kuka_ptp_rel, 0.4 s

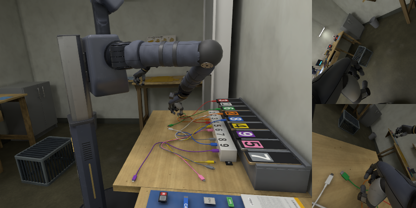R joints 92 52 -124 121 -87 26 132, 385 -117 56, 19 3 -98, -20 98 0, 8, tips 17 30 106, 18 64 108, 6 43 74, -10 40 66, -21 39 60. L joints 111 63 -129 111 -95 106 -29, 389 412 147, -19 -7 -98, 34 -94 0, 7, tips 18 -32 107, 18 -62 108, 7 -44 74, -10 -40 66, -21 -39 59. Torso joints 707. Base. Camera -198 -1008 432, 44 86 -28, 88 -47 -5

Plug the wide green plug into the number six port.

R: PTP_REL {A1 -4.15, A2 0.84, A3 3.09, A4 1.23, A5 -13.24, A6 0.26, A7 14.68}
R: GRIP(8.2)
L: PTP_REL {A1 0.05, A2 0.11, A3 0.01, A4 -0.06, A5 -0.05, A6 0.02, A7 -0.18}
L: GRIP(6.3)
